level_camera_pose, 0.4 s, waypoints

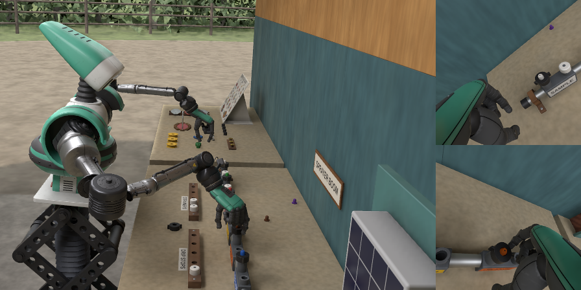R 71 677 1431, 0 100 1, 90 1 -43, 43, tips 15 7 124, 15 86 125, 6 43 74, -10 40 65, -22 40 59. L -32 606 2160, 0 100 0, -100 0 -6, 12, tips 15 -28 125, 15 -66 126, 7 -44 74, -10 -40 66, -22 -39 60. Base. Camera 1632, 1 28 96, 100 -4 0
R518669608500600501590501457043t500500500i500500500m500500500r500500500l500500500 L492652790500600500400500494012t500500500i500500500m500500500r500500500l500500500 B500500500

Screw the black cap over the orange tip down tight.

R508669608500600501594500467044m500500499r500500501l501499501 L492651790500600501400500494013
